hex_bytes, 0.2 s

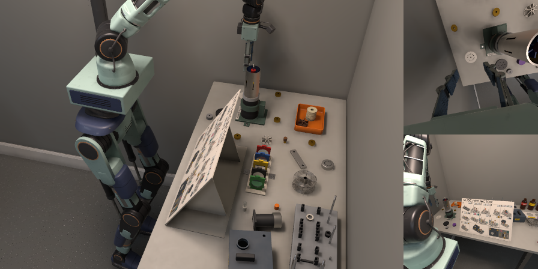R 187 932 1497, 0 100 0, -20 0 -98, 73. Base. Camera 1109, 0 66 75, 100 0 0

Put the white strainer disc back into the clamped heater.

8017FEA737FF803869792800800800
